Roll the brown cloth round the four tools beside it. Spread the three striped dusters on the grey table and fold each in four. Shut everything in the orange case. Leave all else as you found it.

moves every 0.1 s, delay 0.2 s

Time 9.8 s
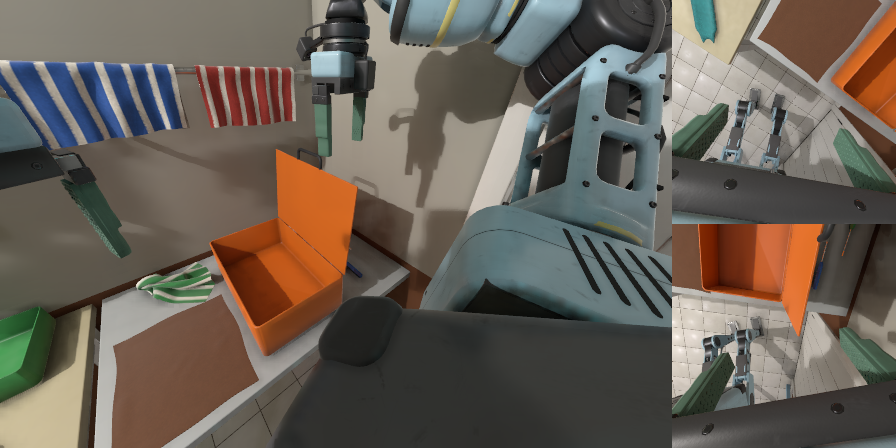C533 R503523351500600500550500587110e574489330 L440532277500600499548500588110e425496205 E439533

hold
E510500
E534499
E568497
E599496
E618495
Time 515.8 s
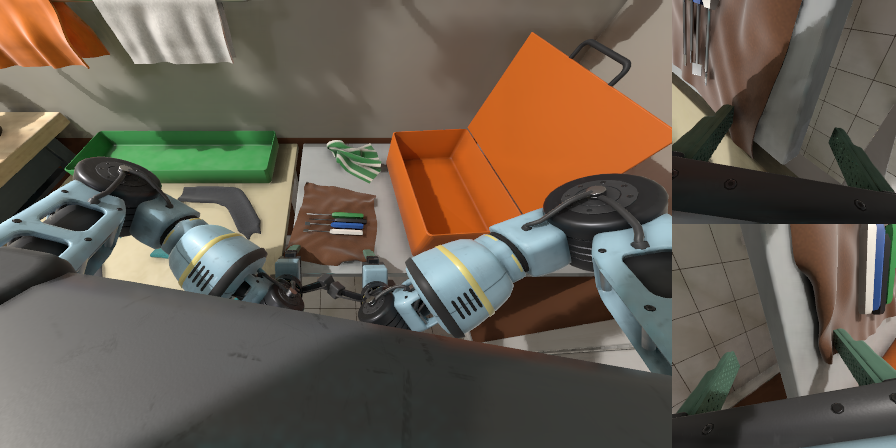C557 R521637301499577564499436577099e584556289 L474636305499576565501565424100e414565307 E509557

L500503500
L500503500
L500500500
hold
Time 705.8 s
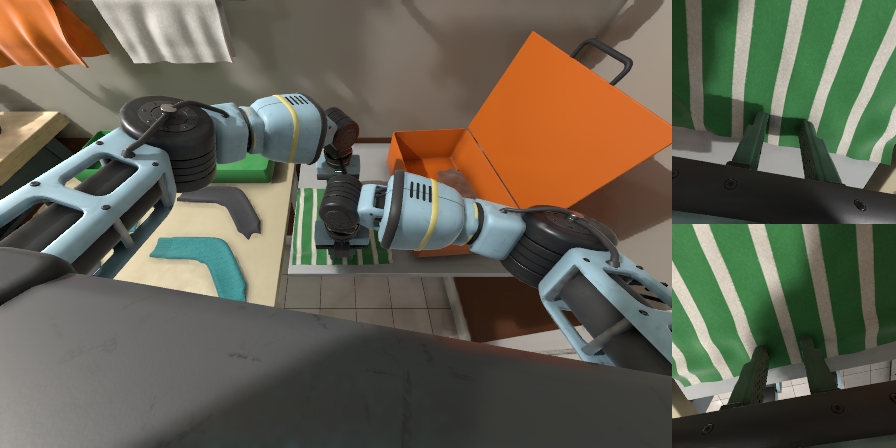C557 R504627309500600500600500499034e576568287 L501627361500600501400500500034e446546314 E509557

R500502500 L500502500
R500503500 L500503500
R500503500 L501503500
R500504500 L500503500
L500504500
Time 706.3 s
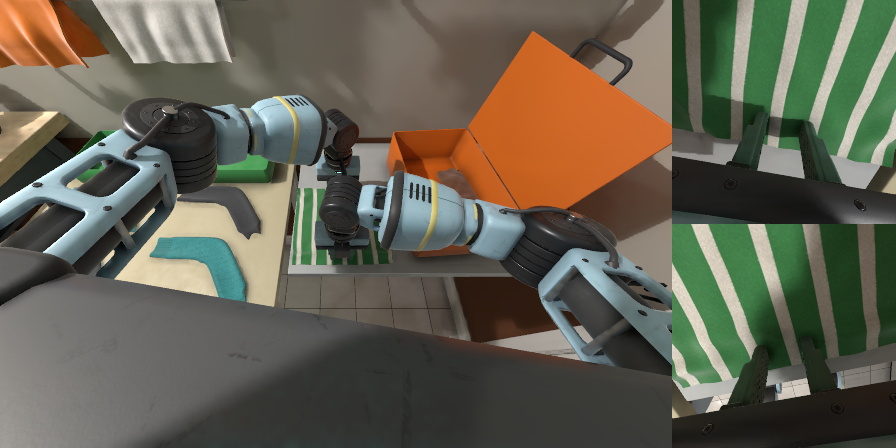C557 R504628310500600500600500500034e576568287 L501628361500600501400500500034e446547314 E509557

R500503500500500500495 L500504500500500499494
hold
L500503500
L500503500
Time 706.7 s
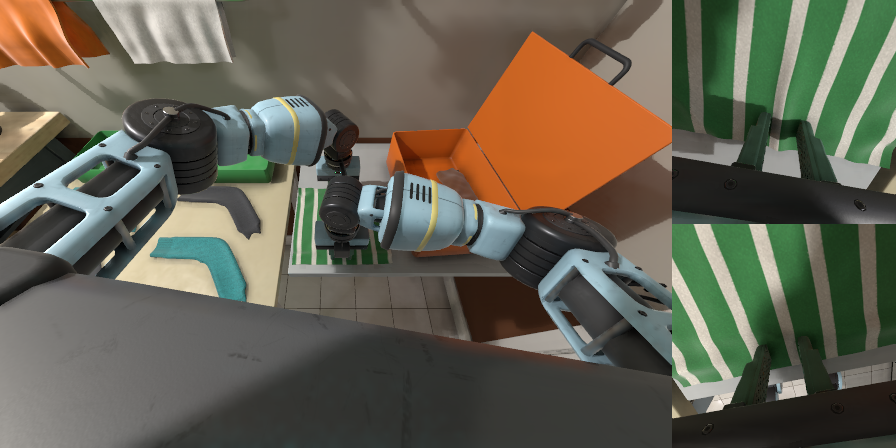C557 R503628310499600500600501500028e577568287 L501628361501600501400501500028e446547314 E509557

R501503500500501499495 L500503500499500500495
R501502500
hold
R501503501
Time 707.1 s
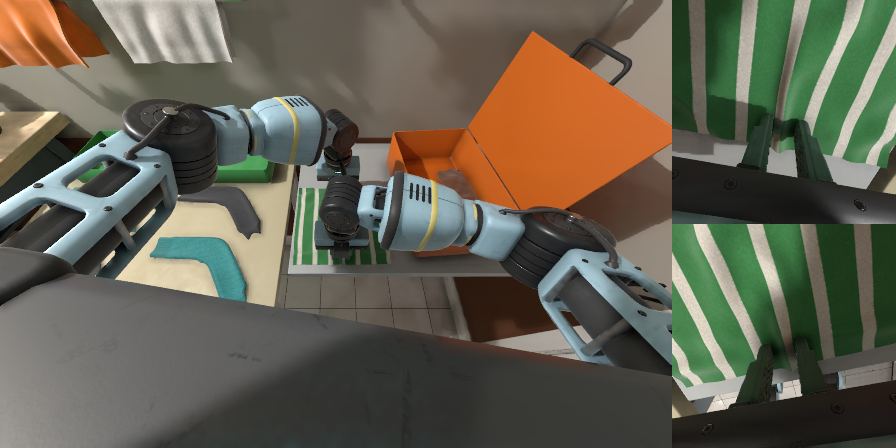C557 R503628310500600500600500499024e576568287 L501628361500600500400500500023e447547314 E509557

R501503501500500500495 L500503500500500500495
hold
hold
hold
R502503500500500499494 L500503500500500500495
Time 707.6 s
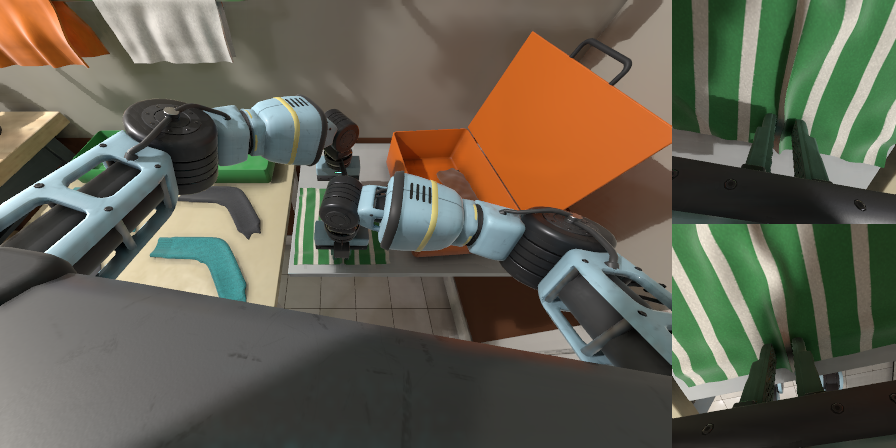C557 R503628310499600500600501499019e577568287 L501628361500600500400500500018e447547314 E509557

hold
hold
hold
R501502500500500500497 L500503500500500500496
R501503500500500500497
